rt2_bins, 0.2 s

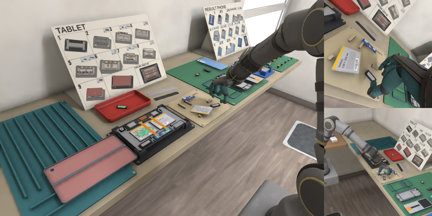R 458 -279 880, -7 2 -100, 96 -27 -8, 22, tips 14 15 91, 14 63 92, 5 36 62. Base. Camera 127 355 1303, 58 -58 -57, -69 -72 4

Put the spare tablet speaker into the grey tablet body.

0 128 128 124 126 122 121 203 128 128 128 128 127 128 128 128 128 128 128 128
